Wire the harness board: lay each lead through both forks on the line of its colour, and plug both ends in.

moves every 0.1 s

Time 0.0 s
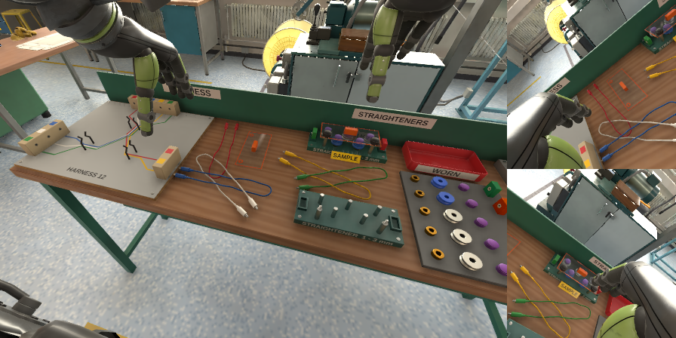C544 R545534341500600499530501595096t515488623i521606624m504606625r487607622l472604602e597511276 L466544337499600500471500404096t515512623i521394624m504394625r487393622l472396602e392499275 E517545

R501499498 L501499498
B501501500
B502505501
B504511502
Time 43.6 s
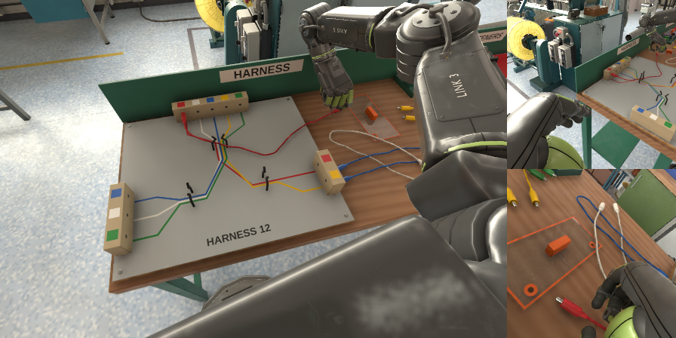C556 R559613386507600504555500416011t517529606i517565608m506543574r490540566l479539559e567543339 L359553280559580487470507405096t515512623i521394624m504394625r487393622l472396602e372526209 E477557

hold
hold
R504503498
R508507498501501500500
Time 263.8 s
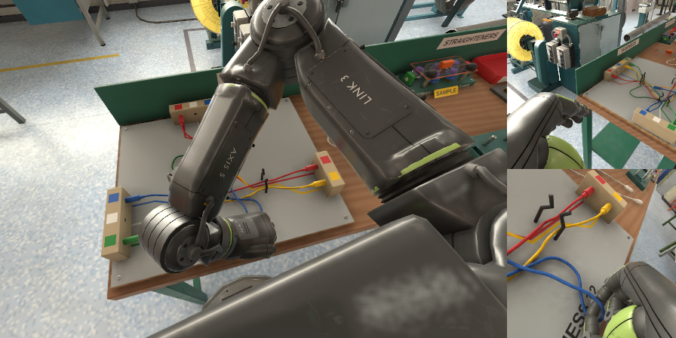C556 R499616289500600500593500536000t517541608i519551609m506544569r490541561l478540555e513538333 L360553281559580488470507405096t515512623i521394624m504394625r487393622l472396602e372526209 E477557

Rt500498499i500503499m500500501r500500501l500500501
R501499500t499486500i498516500m500499503r500500502l500500502
Rt499479500i497522499m500500505r500498503l500500503
Rt499480500i497521500m500499504r500499503l500500502
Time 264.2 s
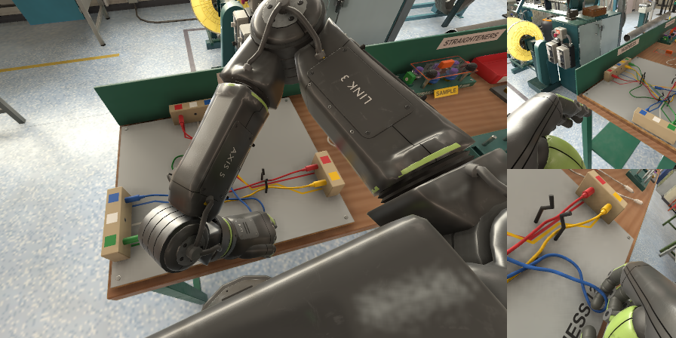C556 R499616289500600500593500536015t516525608i517568608m506543572r490540563l478540557e513537333 L360553281559580487470507405096t515512623i521394624m504394625r487393622l472396602e372526209 E477557

Rm500500503l500500502
Rt500495499r500500502
Rr500500502
Rl501499501
hold
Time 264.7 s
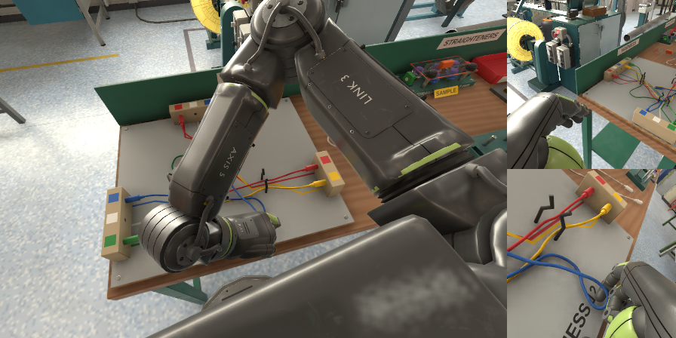C556 R499616289500600500593500536027t516518607i516576608m506543574r490540566l478540559e513537333 L360553281559580487470507405096t515512623i521394624m504394625r487393622l472396602e372526209 E477557

R501498499r500501500
R501497499
R502497500
R502497500
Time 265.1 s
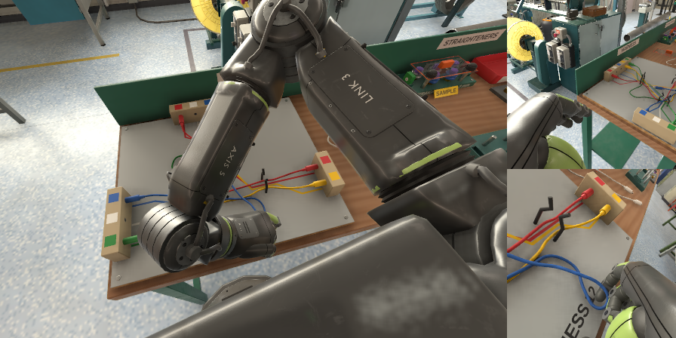C556 R499615289500600500593500536027t516518607i516576608m506543574r490540566l479539560e513537333 L360553281559580487470507405096t515512623i521394624m504394625r487393622l472396602e372526209 E477557

R501497500
R501497499
R501497499
R502497499
